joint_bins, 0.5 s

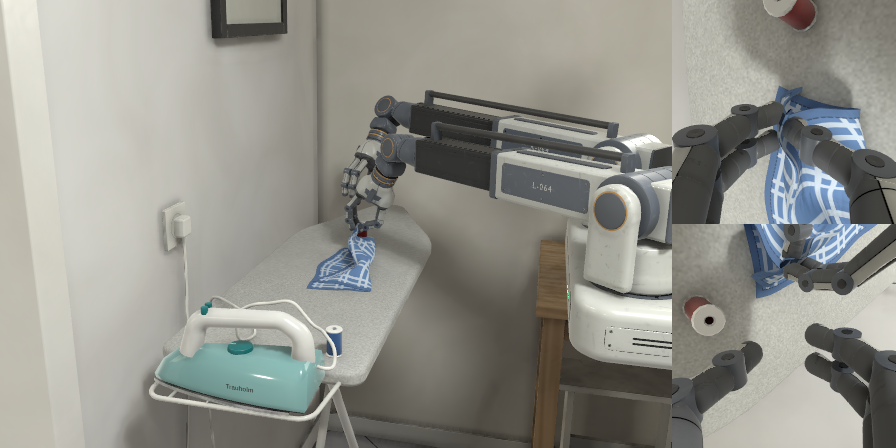R joints 33 93 239 36 -97 -99, 667 -399 1008, 26 53 -81, 27 77 58, 30, tips 0 -24 145, 12 23 147, -12 23 147. L joints -42 89 217 -7 -58 36, 635 -321 952, 45 -27 -85, -87 6 -48, 0, tips 0 8 144, 12 -7 146, -12 -8 146. Torso joints 659. Camera 209 1355 1451, 27 -92 -28, -96 -28 0

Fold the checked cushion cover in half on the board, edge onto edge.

128 128 128 128 128 128 60 128 128 128 128 128 128 128 128 128 138 132 142 171 92 108 0 128 128 128 128 128 128 128 128 128 128
